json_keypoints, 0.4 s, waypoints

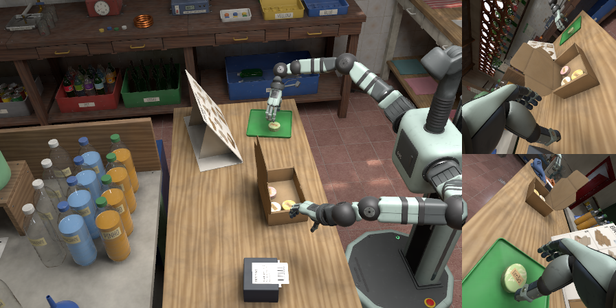R 532 -462 909, 1 1 -100, 48 88 1, 74, tips 12 -4 105, 18 83 105, 3 82 106, -11 83 102. L 562 245 993, 20 -15 -97, -55 80 -24, 61, tips 12 -2 105, 18 -76 105, 3 -76 105, -11 -76 102. Base. Camera 831 1120 2069, -4 -75 -65, -99 9 -5
{"right": {"points": [531.4, -462.4, 1029.5, 509.7, -503.0, 909.0, 554.8, -420.2, 909.9], "thumb": [12.2, -4.3, 104.5], "index": [17.6, 82.8, 105.3], "middle": [3.2, 82.3, 105.5], "ring": [-10.9, 82.7, 102.0]}, "left": {"points": [538.2, 263.6, 1109.4, 540.0, 277.8, 983.5, 584.6, 212.9, 1003.0], "thumb": [12.5, -2.3, 104.6], "index": [17.5, -76.1, 105.4], "middle": [3.3, -76.0, 105.4], "ring": [-10.6, -76.1, 102.3]}, "base": [0.0, 0.0, 0.000]}

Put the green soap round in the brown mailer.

{"right": {"points": [532.9, -461.2, 961.2, 511.2, -501.6, 840.8, 556.1, -419.1, 841.7], "thumb": [12.3, -4.3, 104.6], "index": [17.6, 82.7, 105.3], "middle": [3.3, 82.0, 105.5], "ring": [-10.9, 82.4, 101.9]}, "left": {"points": [538.3, 264.0, 1109.2, 540.1, 278.1, 983.3, 584.7, 213.2, 1002.8], "thumb": [12.6, -2.2, 104.6], "index": [17.5, -76.3, 105.4], "middle": [3.3, -76.6, 105.4], "ring": [-10.5, -76.7, 102.3]}}
